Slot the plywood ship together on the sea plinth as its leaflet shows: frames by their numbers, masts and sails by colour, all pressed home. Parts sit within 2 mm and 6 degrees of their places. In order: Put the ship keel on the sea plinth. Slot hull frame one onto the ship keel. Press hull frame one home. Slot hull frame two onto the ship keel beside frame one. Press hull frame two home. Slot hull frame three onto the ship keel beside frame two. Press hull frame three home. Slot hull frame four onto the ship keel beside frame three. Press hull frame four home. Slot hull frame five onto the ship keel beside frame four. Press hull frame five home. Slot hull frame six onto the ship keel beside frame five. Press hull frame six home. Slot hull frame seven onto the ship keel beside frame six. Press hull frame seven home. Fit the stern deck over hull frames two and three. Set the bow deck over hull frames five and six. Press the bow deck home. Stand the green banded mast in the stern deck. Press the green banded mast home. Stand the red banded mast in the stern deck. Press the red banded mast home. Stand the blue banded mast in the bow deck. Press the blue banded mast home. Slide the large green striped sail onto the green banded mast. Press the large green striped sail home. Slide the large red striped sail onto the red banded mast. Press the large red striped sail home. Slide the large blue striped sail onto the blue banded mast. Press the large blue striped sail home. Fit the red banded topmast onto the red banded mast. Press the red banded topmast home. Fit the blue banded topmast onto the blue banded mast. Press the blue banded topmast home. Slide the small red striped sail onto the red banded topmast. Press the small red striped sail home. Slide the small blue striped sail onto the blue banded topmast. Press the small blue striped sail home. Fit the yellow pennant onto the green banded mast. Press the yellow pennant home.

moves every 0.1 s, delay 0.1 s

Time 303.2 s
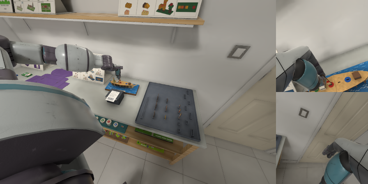C544 R640537275500600500573500568119t521486652i530630654m506630655e645542162 L453625431503599510497510401000t521451653i525432655m509445581e362532336 E548544

hold
L500499501
L500497501
hold
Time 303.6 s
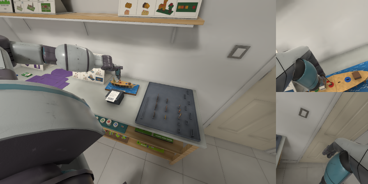C544 R640537275500600500573500568119t521486652i530630654m506630655e645542162 L453625431503599510497510401000t521451653i525432655m509445581e362532336 E548544

hold
hold
L500500499500500499500
L500501499500500498500
L499502500499500498500
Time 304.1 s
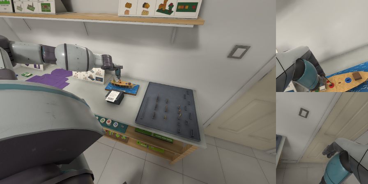C544 R640537275500600500573500568119t521486652i530630654m506630655e645542162 L453625431504599510497510401000t521451653i525432655m509445581e362532335 E548544

L499502500t503494498m500499500
L499502501
L500502501
L500502501
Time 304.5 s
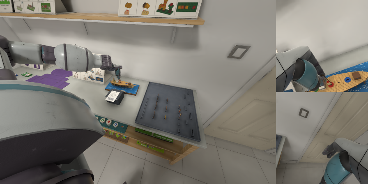C544 R640537275500600500573500568119t521486652i530630654m506630655e645542162 L453625431505599509497510401000t522451653i525432655m509445581e362532335 E548544

L500503500
L500504500
L500505499
L500504500
